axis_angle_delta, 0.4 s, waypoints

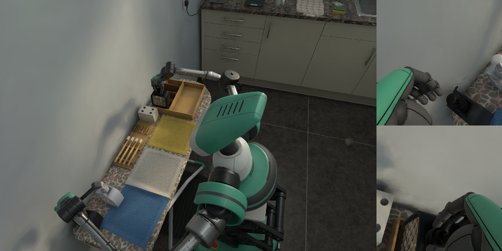R 596 -446 925, 0 -1 -100, 93 -36 0, 26, tips 15 27 124, 21 66 125, 3 69 125, -12 62 121, -28 63 109. L 601 349 996, 1 0 -100, -94 34 -1, 54, tips 15 -12 125, 21 -81 125, 4 -81 125, -12 -82 122, -28 -84 109. Base. Camera 48 550 1903, 23 -61 -76, -95 -30 -5

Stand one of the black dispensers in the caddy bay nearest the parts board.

right position: 0.0 0.0 -2.5; rotation: 0.69 -0.09 -0.72 0.3; gripper: 1.1; thumb: 0.1 2.6 -0.9; index: -0.1 -1.5 -0.5; middle: 0.1 -1.2 -0.5; ring: 0.0 0.1 0.0; little: 0.0 0.0 0.0
left position: 0.0 0.0 0.0; gripper: 5.4; thumb: 0.0 0.0 0.0; index: 0.0 -0.1 0.0; middle: 0.0 0.0 0.0; ring: 0.0 0.0 0.0; little: 0.0 0.1 0.0
